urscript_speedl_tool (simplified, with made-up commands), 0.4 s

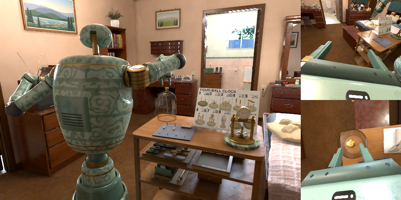R 117 243 1582, 16 89 42, 94 -1 -34, 50. L -639 206 1442, 82 26 52, 51 11 -86, 110. Base. Camera 537, -1 23 97, 100 2 0

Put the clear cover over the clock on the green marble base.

right: speedl(in_tool([0.006, -0.005, 0.015, 0.00, 0.00, 0.00]), a=5)
right: rq_move(138)
left: speedl(in_tool([0.000, 0.000, 0.000, 0.00, 0.00, 0.00]), a=5)
left: rq_move(0)
set_base([0.000, 0.000, 0.000])
